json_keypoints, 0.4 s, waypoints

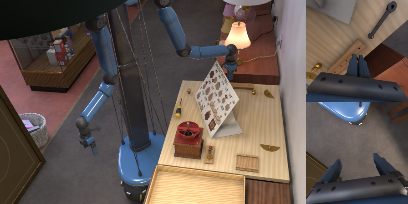R 132 -449 726, 0 0 -100, 98 22 0, 94. L 260 597 869, 1 1 -100, -97 23 0, 8. Base. Camera 1556 -715 2111, -70 37 -61, 53 84 -10
{"right": {"points": [131.5, -448.5, 846.1, 76.0, -461.5, 726.1, 187.2, -436.3, 726.1]}, "left": {"points": [259.2, 595.7, 988.8, 246.5, 600.3, 868.8, 273.5, 593.9, 868.9]}, "base": [0.0, 0.0, 0.000]}

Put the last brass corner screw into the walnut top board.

{"right": {"points": [131.6, -448.6, 846.0, 76.0, -461.6, 726.0, 187.2, -436.4, 726.0]}, "left": {"points": [330.9, 657.7, 1093.4, 327.0, 670.9, 973.8, 346.5, 666.5, 974.3]}, "base": [0.1, 0.0, 0.000]}
